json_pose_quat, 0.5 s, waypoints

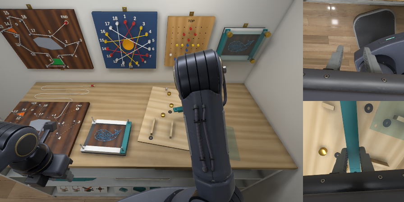R 484 -339 111, 0 0 -100, -100 7 0, 23. L 254 199 222, 0 0 -100, -34 -94 0, 40. Base. Head -16 47. Camera 48 -23 703, 65 -19 -73, -28 -96 0
{"right": {"position": [0.484, -0.339, 0.111], "rotation": [0.001, 0.680, -0.733, 0.000], "gripper": 0.023}, "left": {"position": [0.254, 0.199, 0.222], "rotation": [0.001, -0.985, 0.172, 0.002], "gripper": 0.040}, "base": [0.000, 0.000, 0.000], "head": [-0.287, 0.822]}

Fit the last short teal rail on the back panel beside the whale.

{"right": {"position": [0.482, -0.138, 0.111], "rotation": [-0.002, 0.842, -0.539, -0.001], "gripper": 0.013}, "left": {"position": [0.254, 0.200, 0.221]}}
